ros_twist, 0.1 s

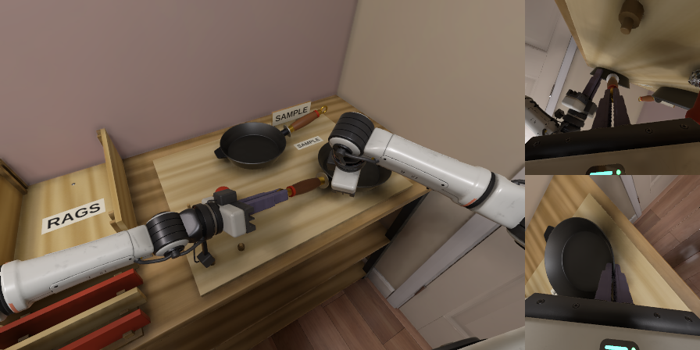R 506 -360 39, 23 -37 -90, -73 55 -41, 5. L 493 -163 87, 31 -91 -26, 78 40 -48, 5. Head -16 46. Camera 147 -22 540, 67 -19 -72, -27 -96 0

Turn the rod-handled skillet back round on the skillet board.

right_twist: {linear: {x: 0.000, y: 0.000, z: 0.000}, angular: {x: 0.00, y: 0.00, z: 0.00}}
right_gripper: {position: 0.000}
left_twist: {linear: {x: 0.000, y: 0.000, z: 0.000}, angular: {x: 0.03, y: -0.01, z: 0.01}}
left_gripper: {position: 0.040}
head: {pan: 0.00, tilt: 0.00}
